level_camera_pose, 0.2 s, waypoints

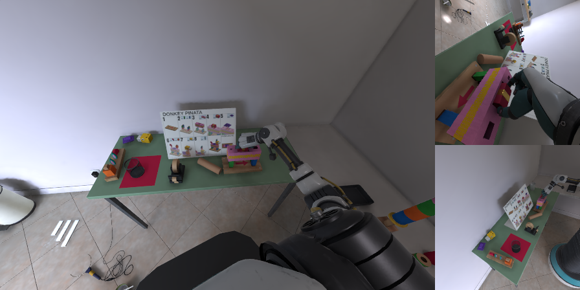R 140 597 555, -6 86 51, -99 -1 -10, 36, tips 14 11 124, 15 79 126, 6 44 71, -10 41 63, -21 40 57. Base. Head -25 46. Camera 769, 0 72 69, 100 0 0
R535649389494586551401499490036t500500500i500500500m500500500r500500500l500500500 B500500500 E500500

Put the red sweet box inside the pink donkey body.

R535649389493586551401498490021t500503500i500497500m500500499
